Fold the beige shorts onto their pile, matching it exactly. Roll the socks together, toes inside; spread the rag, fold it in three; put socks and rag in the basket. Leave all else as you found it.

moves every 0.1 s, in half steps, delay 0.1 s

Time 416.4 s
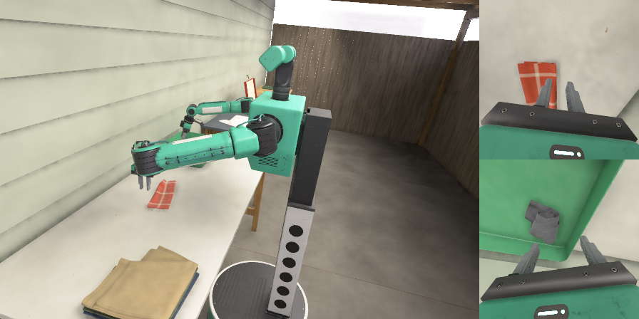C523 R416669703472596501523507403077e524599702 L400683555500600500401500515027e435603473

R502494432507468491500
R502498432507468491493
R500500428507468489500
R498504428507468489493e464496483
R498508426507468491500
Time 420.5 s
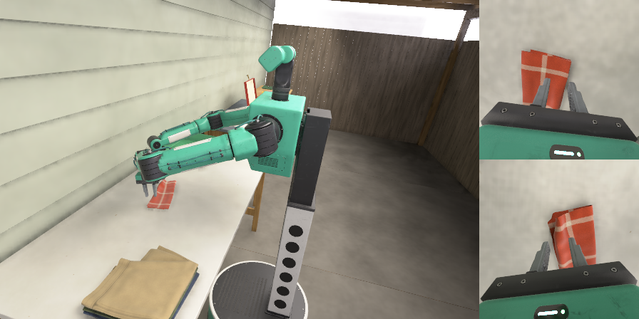C523 R404698609512599500599488502036e477616651 L405698562512599500401512498034e437614483

R504526500 L502526500
R506526500 L504526500
R506524500 L502524502
R504518500 L502520500
R502512498 L502514500e501504514
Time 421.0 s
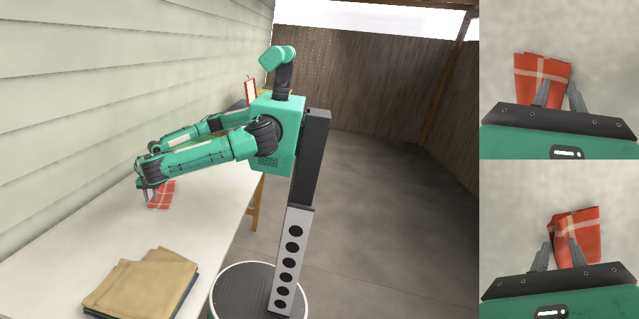C523 R405705609512599501599488503036e477619649 L405705562512599500401512498034e438618485

R502506500 L502508500
hold
hold
hold
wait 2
R504500500 L502500498
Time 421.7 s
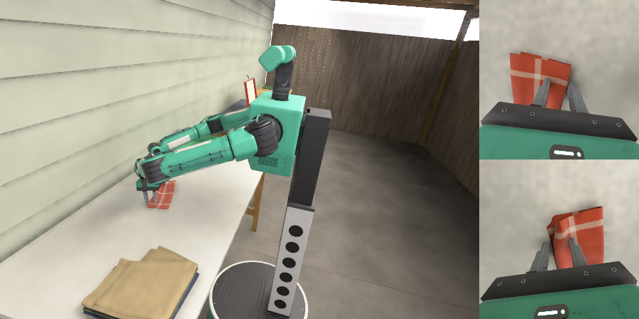C523 R405707609512599501599488503036e477620648 L405707562512599500401512498034e438618485

R504502500 L502502498
R504506500 L504506500
R502506500 L504506500
R504506500 L504508500
R502506500
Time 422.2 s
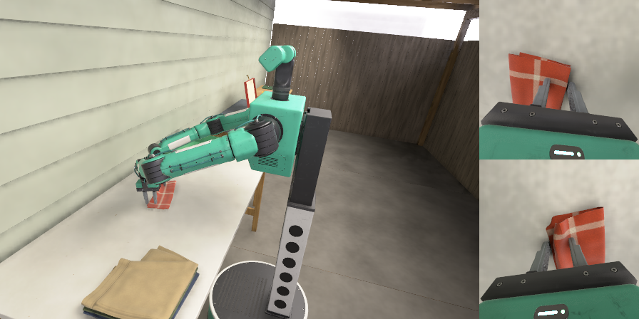C523 R405708609512599501599488503036e477621648 L405708562512599500401512497033e438618486

R502508500 L504506500
hold
hold
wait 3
R504506500500500500497 L504508502500502500497
R506506500500500502500 L506508502500502504500
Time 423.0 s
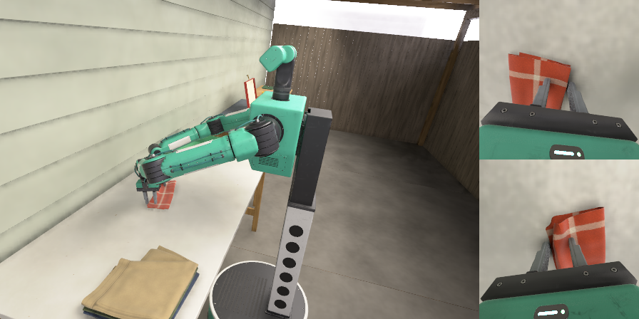C523 R405709609511599501599489503032e478621648 L405708562511599500401511498031e438618486

R508506499500500504495 L510506501500502504495
R510506499498500504500 L512506501500500504500
R510504501498500502495 L512504501500500502494
R512504501 L516504501
R512504501502500500494 L512504499500500500494
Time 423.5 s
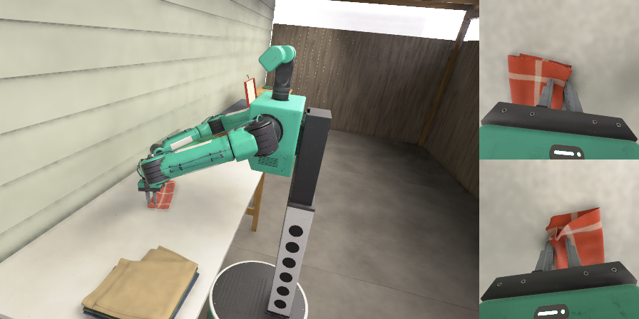C523 R406709609508600500600492503023e479621651 L406708562507600500400507498021e438618484

R512506501 L510504499
R510506501500500498494 L510506499500500500494
R510506501 L510506499
R512506501500502500494 L510506497500500498497
R514506501 L510506497
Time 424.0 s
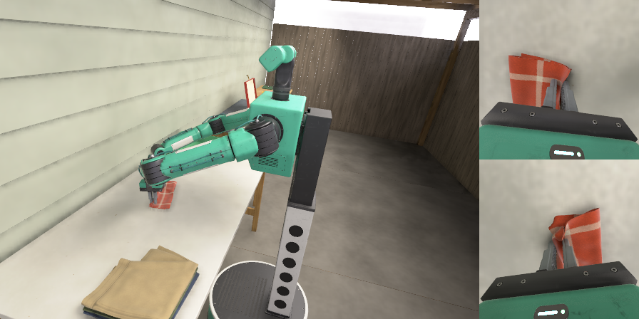C523 R408708608508600500600492502008e480621652 L408708563507600500400507498007e438618484

R514510501 L508506499
R510508501 L508506499
hold
hold
hold
R506506502
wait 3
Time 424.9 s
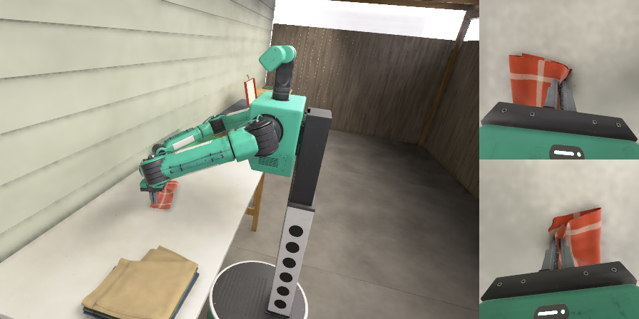C523 R409708608508600500600492502008e480621654 L409708563507600500400507498007e438618483

hold
hold
hold
R506508502
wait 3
R504506502
hold
R506508502
hold
hold
R504506502
hold
hold
R506508502
hold
hold
R504506502
hold
hold
R506508502
hold
hold
R504506502
hold
hold
R506508502
hold
hold
R504506502
hold
hold
R506508502
hold
hold
R504506502
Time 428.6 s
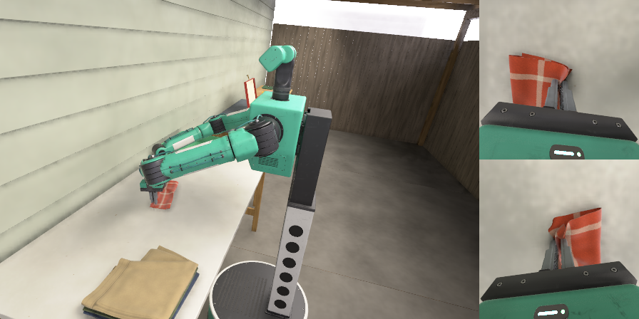C523 R409708608508600500600492502008e481621654 L409708563507600500400507498006e438618483

hold
hold
R506508502
hold
R506506502
hold
hold
hold
R504506502
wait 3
R504504502
R504502502 L504502498
R506498502 L506498498500500502500
R506494502500498502500 L506494500
R508488501500498504500 L506486500498500504500
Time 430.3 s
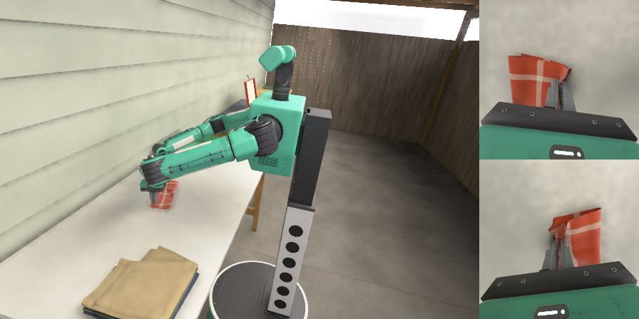C523 R409708609508600500600492502006e481621655 L409708562507600501400507498004e438618482

R508482501500500506500 L506478500498500506495
R508476499500500506495 L508474499
R510474499500500506500 L510474499500500504500
R510474499500500506500 L510476501500500506500
R510476499 L510478501
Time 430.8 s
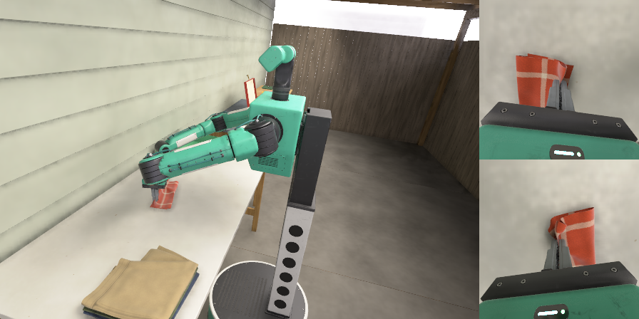C523 R411702609502600501600498503002e483618660 L411702562502600500400502498002e437615480

R510480501498500502500 L508482499498500504500
R508486499498500502500 L506486500
R506492500500500502500 L506492500
hold
hold
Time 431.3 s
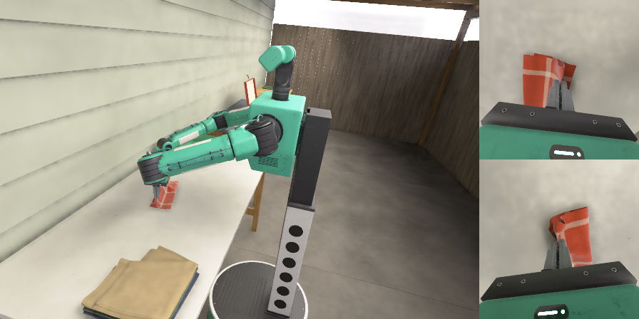C523 R412699609501600500600499503002e484617663 L412699563500600499400500498002e437613479

hold
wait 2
L498502498
L494508498502500498500
L490512499
L488514499502500498500
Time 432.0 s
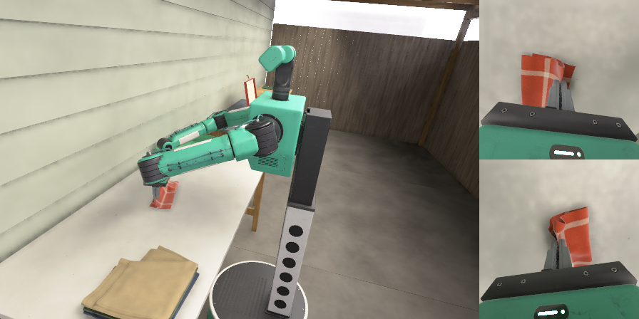C523 R412699609501600500600499503002e484617663 L411701562501600500400501498002e437614479

L490516499502500496500
L492516499
L494514498500500496500
L494510498500500498512
L498506500500500498500
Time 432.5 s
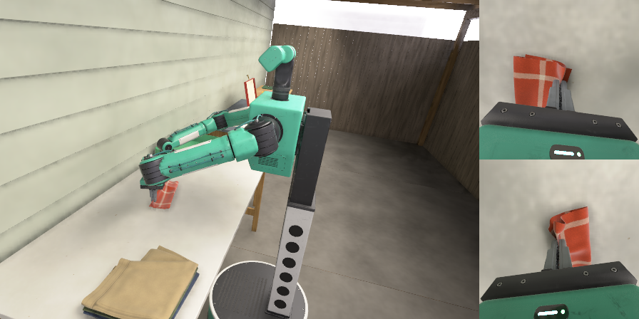C523 R412699609501600500600499503002e484617663 L408705562505600501400505498014e438617481

L504500500500500500514
L512498499
L516498499500500500514
L518500501
L518502501
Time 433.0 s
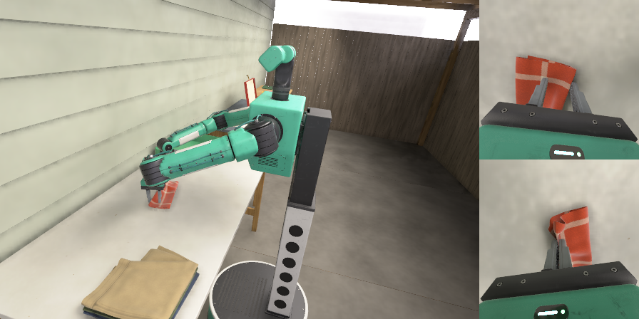C523 R412699609501600500600499503002e484617663 L410705562505600501400505498042e438617481

L512504499
L506508500
L502508500
L502508500e499500510
hold
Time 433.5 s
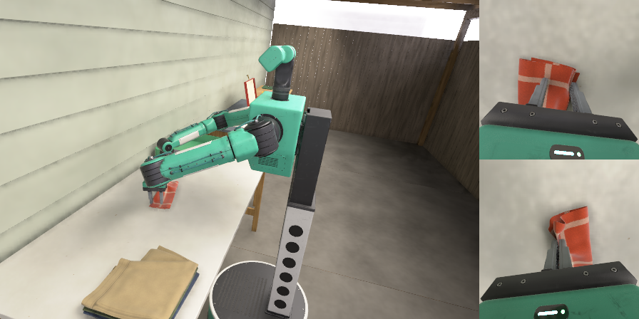C523 R412699609501600500600499502002e484617663 L411708562505600501400505498042e438618481

hold
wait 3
L502500500
L502504500
L504506500
L504508500
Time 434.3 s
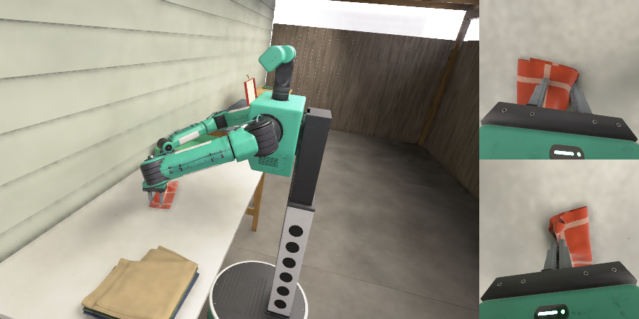C523 R412699609501600500600499502002e484617663 L411708562505600501400505498042e438618481

hold
hold
hold
L504506498
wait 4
L504506500500500500500
L504508500498500502500
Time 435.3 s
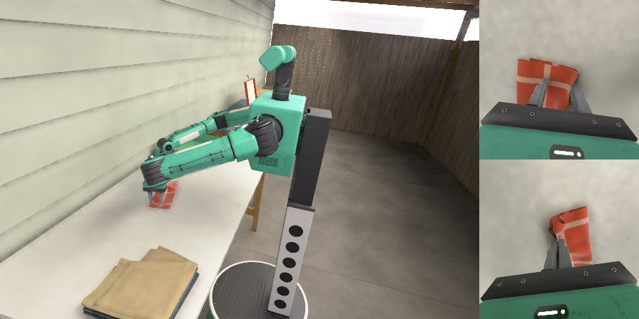C523 R412699609501600500600499503002e484617663 L411708562504600500400504498042e438618481

L504508500498500504500
L504506500500500504500
hold
L502508498500500502500
hold
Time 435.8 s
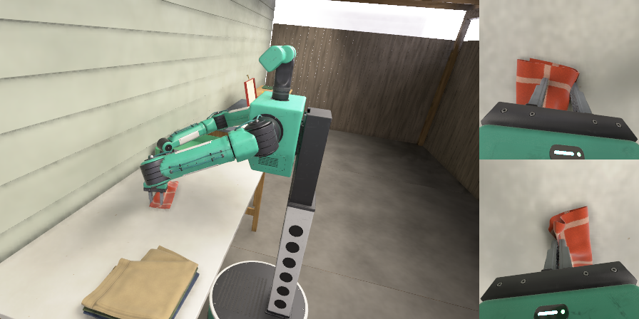C523 R412699609501600500600499503002e484617663 L411708562501600500400501498042e438618481

L504506500
hold
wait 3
L502506500502500500500
L504506500502500498494
hold
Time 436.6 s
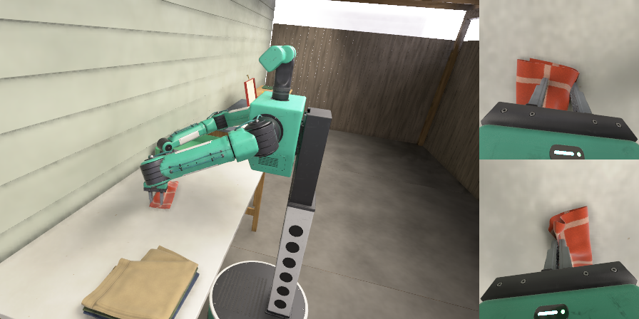C523 R412699609501600500600499503002e484617663 L411708562501600500400501498042e438618481

L506506500500500498490
L506506498
L508506497500500500496
L510506499
L508506499500500498494
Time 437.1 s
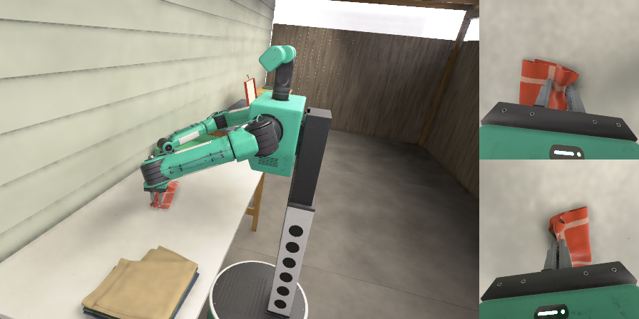C523 R412699609501600500600499502002e484617663 L412708562503600500400503498027e438618481

L510506499
L508506497502500498495
L510506497
L508506497500498498495
L510506497
